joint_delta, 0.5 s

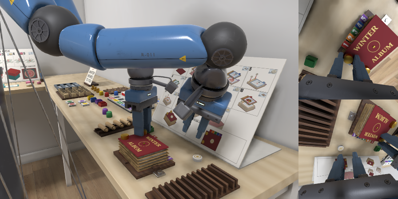R joints 12 36 55 28 -103 -73, 604 -226 114, -11 49 -86, -88 35 32, 24. L joints -41 27 68 0 -95 -169, 472 -121 66, 0 0 -100, -49 -87 0, 27. Torso joints 794. Base. Camera 532 -716 317, -6 96 -26, 100 6 -2

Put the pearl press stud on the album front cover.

R484496506475511523500 L502495528501480503503 B500500500
